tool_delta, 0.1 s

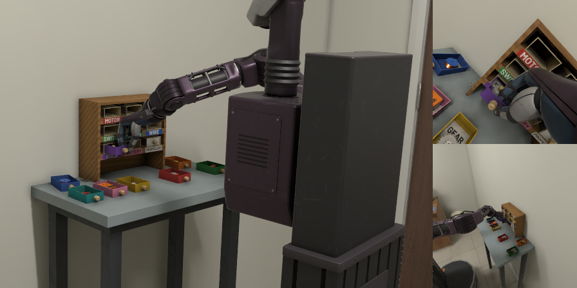R -218 347 1604, -18 98 11, -82 -21 53, 1, tips 13 32 105, 20 47 105, 7 45 106, -8 34 48, -18 35 43. Base. Camera 1297, 1 20 98, 100 -5 0

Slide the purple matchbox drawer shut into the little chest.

R504499487492499503513t500494499i500507500m500508499r500500503l500499503 B500500500
